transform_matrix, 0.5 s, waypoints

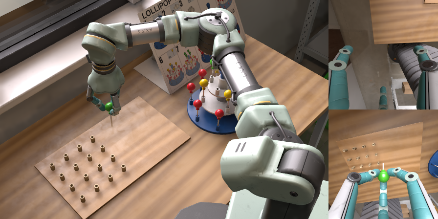R 498 -411 958, 1 0 -100, -94 -35 -1, 20, tips 0 -17 146, 16 9 146, -16 9 146. L 415 180 1103, 0 0 -100, 0 -100 0, 142, tips 0 82 147, 71 -41 147, -71 -41 147. Base. Camera 87 348 1887, 21 -64 -74, -95 -31 0
right matrix: 0.347 -0.938 0.009 0.498 -0.938 -0.347 -0.001 -0.411 0.004 -0.008 -1.000 0.958; gripper: 0.020; thumb: 0.000 -0.017 0.146; index: 0.016 0.009 0.146; middle: -0.016 0.009 0.146
left matrix: 1.000 0.001 -0.002 0.415 0.001 -1.000 0.000 0.180 -0.002 0.000 -1.000 1.103; gripper: 0.142; thumb: 0.000 0.082 0.147; index: 0.071 -0.041 0.147; middle: -0.071 -0.041 0.147
base: 0.000 0.000 0.000

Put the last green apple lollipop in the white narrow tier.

right matrix: 0.842 -0.540 0.000 0.344 -0.540 -0.842 0.000 -0.542 0.000 0.000 -1.000 0.985; gripper: 0.005; thumb: 0.000 -0.009 0.143; index: 0.007 0.004 0.141; middle: -0.007 0.004 0.141
left matrix: 1.000 0.000 -0.002 0.414 0.000 -1.000 0.000 0.180 -0.002 0.000 -1.000 1.103
